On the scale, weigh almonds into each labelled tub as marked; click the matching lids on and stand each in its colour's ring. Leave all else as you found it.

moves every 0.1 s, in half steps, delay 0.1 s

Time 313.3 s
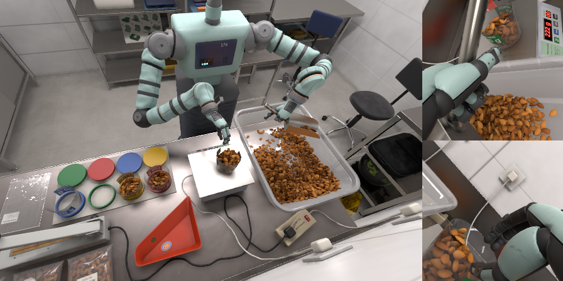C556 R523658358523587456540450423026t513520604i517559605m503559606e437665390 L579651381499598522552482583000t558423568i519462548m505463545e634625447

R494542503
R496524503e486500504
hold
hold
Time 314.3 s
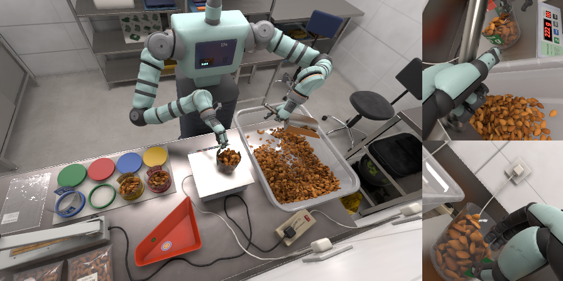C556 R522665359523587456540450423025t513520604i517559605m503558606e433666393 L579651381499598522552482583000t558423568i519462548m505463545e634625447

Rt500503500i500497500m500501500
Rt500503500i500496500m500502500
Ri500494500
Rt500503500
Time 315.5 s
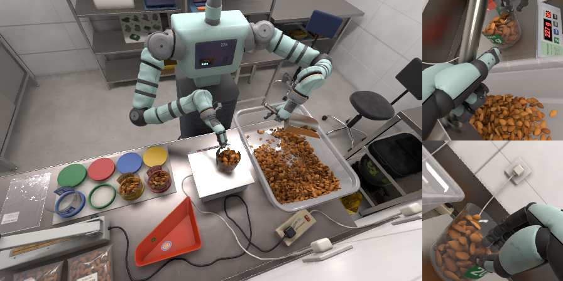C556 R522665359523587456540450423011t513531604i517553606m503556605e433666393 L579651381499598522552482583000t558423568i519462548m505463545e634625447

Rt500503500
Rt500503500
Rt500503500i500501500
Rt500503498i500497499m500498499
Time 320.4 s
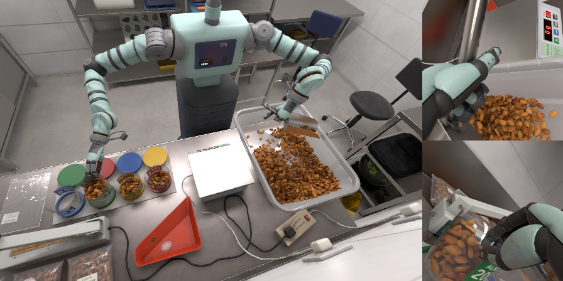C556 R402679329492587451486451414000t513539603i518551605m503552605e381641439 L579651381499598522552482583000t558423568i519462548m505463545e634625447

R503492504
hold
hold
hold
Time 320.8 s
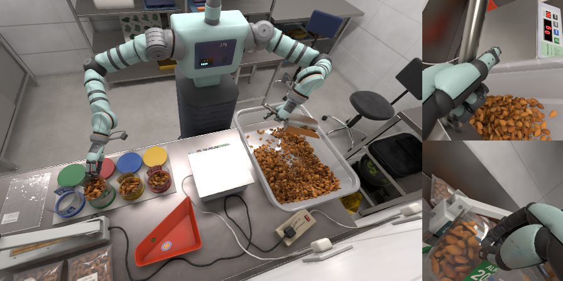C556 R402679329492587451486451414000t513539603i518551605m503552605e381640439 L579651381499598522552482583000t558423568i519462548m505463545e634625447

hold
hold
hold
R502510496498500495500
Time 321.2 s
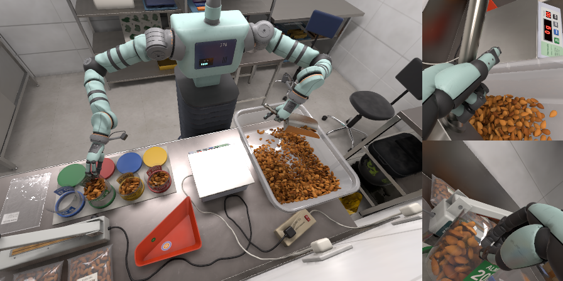C556 R402679329492587451486451414000t513539603i518551605m503552605e381640439 L579651381499598522552482583000t558423568i519462548m505463545e634625447

R501526489497500489500
R499530493496500491500
R500526500495500497500
R502520508488500501500
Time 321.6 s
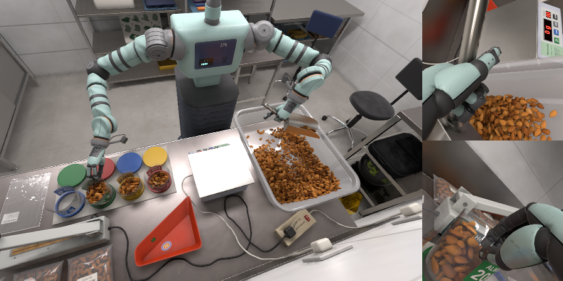C556 R402684327497587450484450415000t513539603i518551605m503552605e383645438 L579651381499598522552482583000t558423568i519462548m505463545e634625447

R504516514485500503500
R502508513
hold
hold
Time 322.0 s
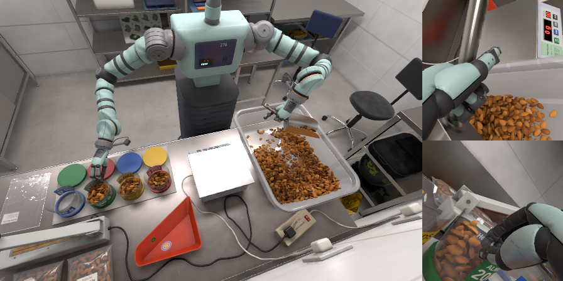C556 R403688329496583444484444418000t513539603i518551605m503552605e387654442 L579651382499598522552482583000t558423568i519462548m505463545e634625447

hold
hold
R501496503t501513494m501494497
Rt501506498i499495499m500497499
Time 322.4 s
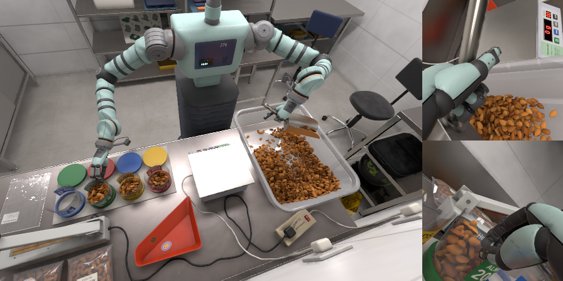C556 R403688329496583444484444418000t513539603i518551605m503552605e387654442 L579651381499598522552482583000t558423568i519462548m505463545e634625447

Rt500499500i500501500m499500500
Rt500499500m499501500
Rt500499500i500502500m500502500
Rt500499500i500502500m500502500
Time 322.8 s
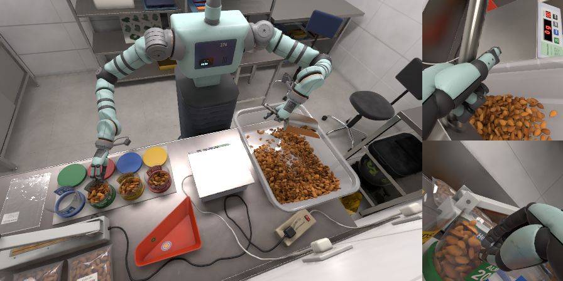C556 R403688329496583444484444419002t513537604i518552605m503553605e387654443 L579651381499598522552482583000t558423568i519462548m505463545e634625447

Rt500497500i500504500m500504500
Rt500485500i500508500m500507500
Rt500482500i500506501m501505500
Rt500483499i500503500m501502500
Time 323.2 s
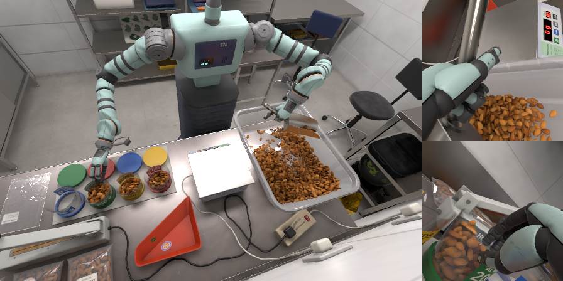C556 R403688329496583444484444419011t513532604i518556605m503557605e387654443 L579651381499598522552482583000t558423568i519462548m505463545e634625447

Rt500493500i500499500m500499500
R499474502t500500501i500498500m500498500e488478496
R499442502t500503501e476454490
R496432500501504498500
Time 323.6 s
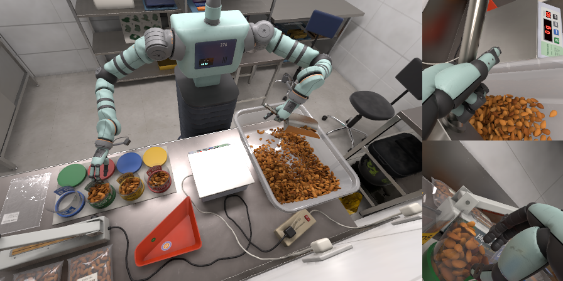C556 R403686329496583444484444419027t513518604i518558605m503558605e386652442 L579651381499598522552482583000t558423568i519462548m505463545e634625447

R493442496504510497500
R485464490508518498500
R474488481514526496500
R468500479516530495500
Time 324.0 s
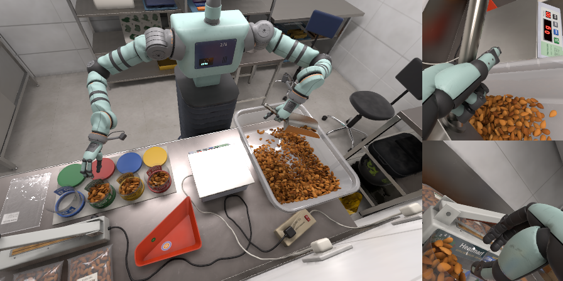C556 R401675327493585447477447418024t513521605i518558605m503558605e382644439 L579651381499598522552482583000t558423568i519462548m505463545e634625447

R467502480515532497500
R467502480515534497500e514506453
R467500480516534495500e516504449
R467500480516532495500e518506449
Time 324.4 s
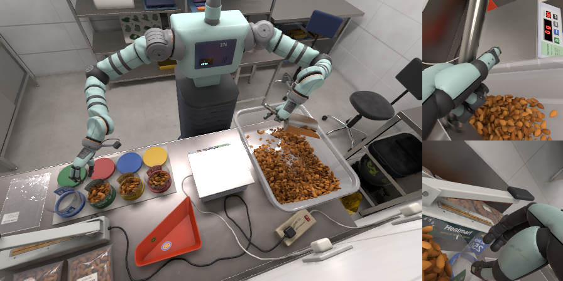C556 R393677323485591460456458421024t513521605i518558605m503558605e384645429 L579651381499598522552482583000t558423568i519462548m505463545e634625447

R469500481516532495500
R467500480514532496500
R467500480514532496500
R480500487511522497500
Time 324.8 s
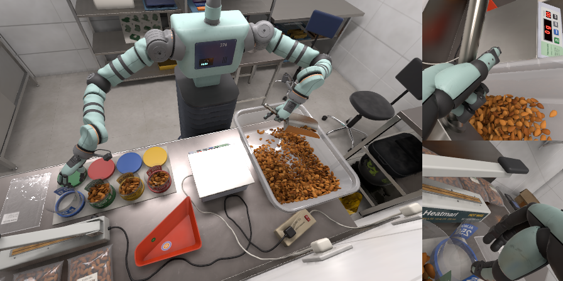C556 R385678318481595476436469430024t513521605i518558605m503558605e389646418 L579651381499598522552482583000t558423568i519462548m505463545e634625447

R493498496
hold
hold
R502516505
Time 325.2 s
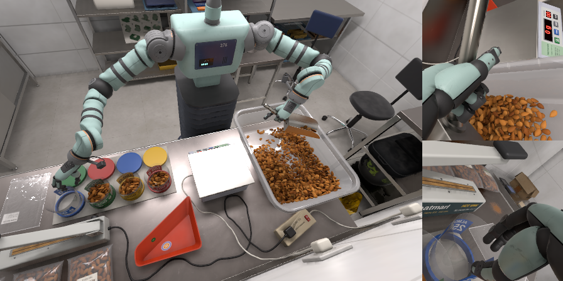C556 R383679316481597482429474435024t513521605i518558605m503558605e392647413 L579651381499598522552482583000t558423568i519462548m505463545e635625447

R502538505
R499546506500502500500
R499544506
R502526505500500500500
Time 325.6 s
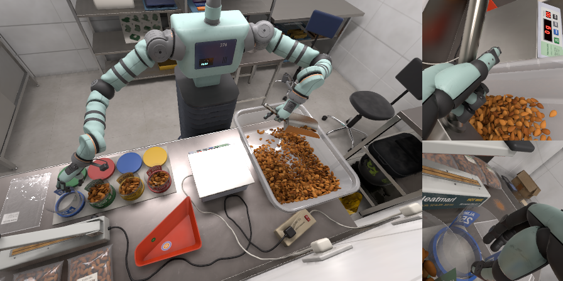C556 R382686317481597483428474435024t513521605i518558605m503558605e393650414 L579651381499598522552482583000t558423568i519462548m505463545e634625447

hold
hold
Rt501499500
Rt501503500i500497500m500497500 L499498506500502500500
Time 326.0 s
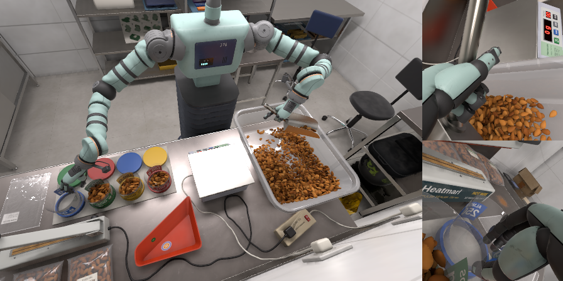C556 R382689317481597483428474435023t512522605i518558605m503558605e394651414 L579651381499598522552482583000t558423568i519462548m505463545e634625447

Rt501505500i500494500m500495500 L484498530503516504500
Rm500495500 L469498554504528509500
Rt500505500i500494500m500495500 L463498564506534510500
Rt500504500i500494500m500495500 L461498568506536510500
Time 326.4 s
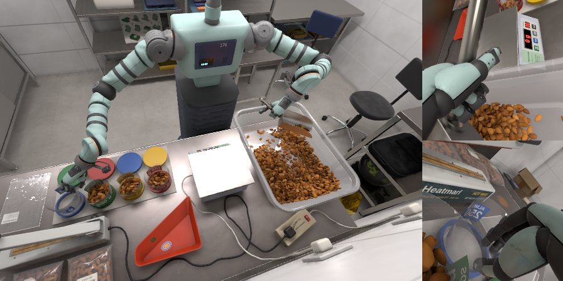C556 R382689317481597483428474435014t513526605i518553606m503553605e394651414 L574651389498597524564483575000t558423568i519462548m505463545e635625449

Rt500504500i500494500m500495500 L461498568506536510500
Rt500505500i500494500m500494500 L462498566506536510500
Rt500505500i500493500m500494500 L461500565508536511500e496518500
Rt500505500m500494500 L463502564508536511500e493522496
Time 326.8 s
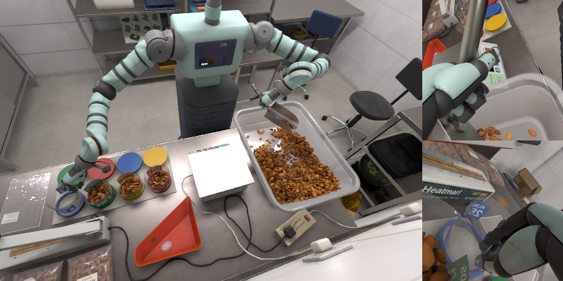C556 R383689317481597483428474435003t513531605i518546606m503547606e394652414 L566652403498596529583485554000t558423568i519462548m505463545e636627451

Rt500503499m500499499 L473508556510534510500e493524496
Rt501509497i499494498m500497498 L487520545514532512500e493528501
Rt502517493i499490495m500495497 L504538531516530513500
R501494503t503522490i498486493m501492496 L516554520519528515500
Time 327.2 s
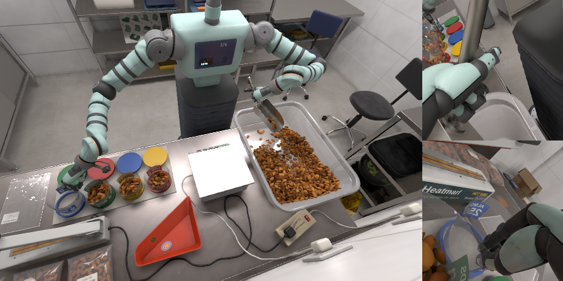C556 R382689317481597483428474435000t512532605i518544606m503546606e394651414 L561654413499593536594489533000t558423568i519462548m505463545e634632451

R501474503 L530562512522526514500
R501448503i497486494m501492496e488478496 L537568504522524514500
R502422501e486468492 L537568499521520511500
R501402503i494489495e487464491 L531566496518518509500
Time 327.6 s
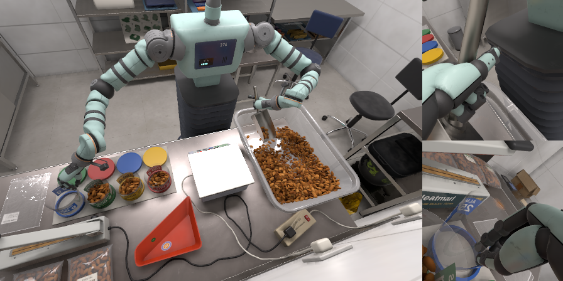C556 R382682317481597483428474435000t513533604i521541605m505546606e392649414 L567670416497585553599497511000t558423568i519462548m505463545e632640453

R503394504e489464487 L523558492511512506500
R509398505500498500500e491466486 L516550486504506502500
R530420512500492500500 L515546476495502497500
R555446520500484500500 L517542468485502494500
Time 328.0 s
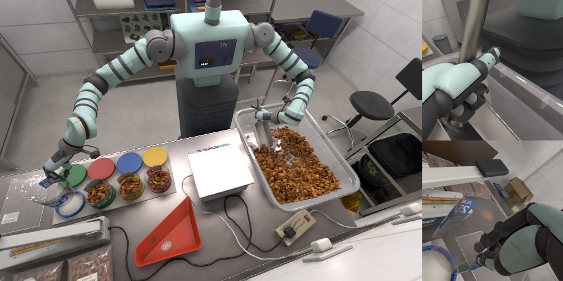C556 R384661318481597482429474434000t513532604i522540605m505546606e390641412 L572683413497580559600501503000t558423568i519462548m505463545e629647451

R581472527500478500500 L520542458476500490500
R598490532500474500500t504522490i494488494m499491495 L523540449471500487500
R605498533500472500500 L527536442471500487500
R605500533501472498500 L528534440474500489500
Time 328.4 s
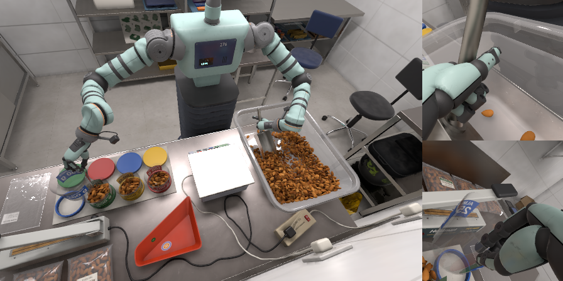C556 R402656324484596479442473423000t513533604i520541605m504546606e389642414 L577693403504589545600494503000t558423568i519462548m505463545e625651449

R606500531501472498500e506508494 L527532437476500490500e472522480
R606500531501472498500 L527530437478500490500
R607498532501472498500 L528528435480500491500
R606498534501470498500 L528524435481500492500
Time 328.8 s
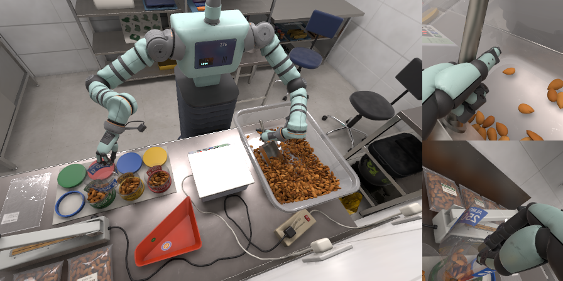C556 R425656330489596476459473413000t513533604i517543606m503544605e390644413 L583701389511595529599488504000t558423568i519462548m505463545e620655445

R605498533501470498500 L530516432487500495500
R606500531501472498500 L531506430493500496500
R607500532500472500500 L530498432495500497500
R607500532501470498500 L527496437493500496500
